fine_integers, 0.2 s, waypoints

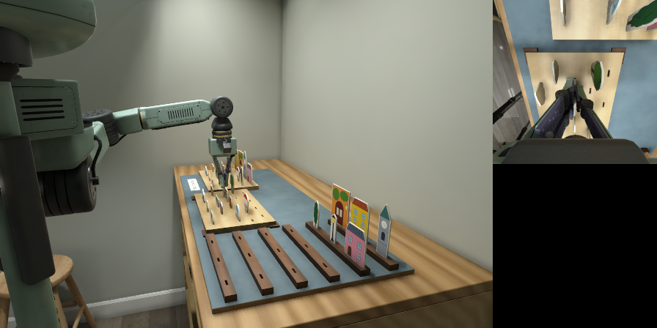R 753 9 82, 0 0 -100, 71 -71 0, 2. Base. Camera -54 -545 369, 84 49 -23, 50 -87 -1
75277,892,8150,28996,12034,36,184,0,0,0

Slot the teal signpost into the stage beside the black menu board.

75277,892,7850,28995,12038,24,0,-3,-5,0
